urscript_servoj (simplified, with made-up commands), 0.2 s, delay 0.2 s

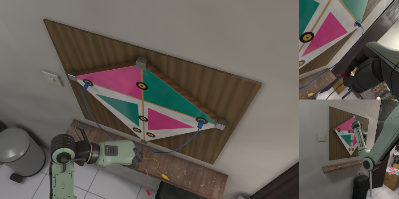R joints 3 15 135 -57 -106 27, 508 -208 1173, 10 -38 -92, 31 -86 40, 0, tips 19 45 147, 24 71 150, 9 54 76, -13 52 68. Torso joints 725. Camera 204 -341 2106, 50 14 -85, 26 -97 0
servoj([0.0569, 0.2704, 2.3519, -1.0022, -1.8468, 0.4665])
rq_move(255)
set_thumb([0.019, 0.045, 0.147])
set_index([0.024, 0.071, 0.150])
set_middle([0.009, 0.054, 0.076])
set_ring([-0.013, 0.052, 0.068])
set_torso([0.725])

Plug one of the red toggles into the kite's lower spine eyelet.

servoj([-0.0004, 0.2496, 2.3255, -1.0770, -1.8006, 0.7983])
set_thumb([0.022, 0.065, 0.139])
set_index([0.026, 0.049, 0.141])
set_middle([0.009, 0.053, 0.076])
